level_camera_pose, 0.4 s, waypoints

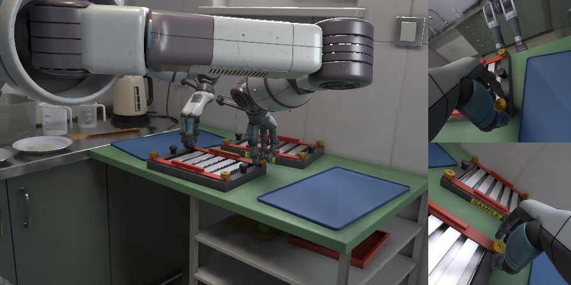R 154 421 1345, 1 100 -1, 57 0 82, 35, tips 22 30 153, 30 86 155, 6 86 154. L -69 420 1523, -1 100 1, 31 -1 95, 36, tips 21 -30 153, 30 -86 154, 6 -86 154. Base. Camera 477, 1 27 96, 100 -2 0
R539605586501600499557500582035t500500500i500500500m500500500 L483605631499600501531499595036t500500500i500500500m500500500 B500500500

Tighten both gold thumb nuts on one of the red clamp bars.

R539605586500600500508500600035t500499501i500500499m500500501 L483605630500600500478500597035
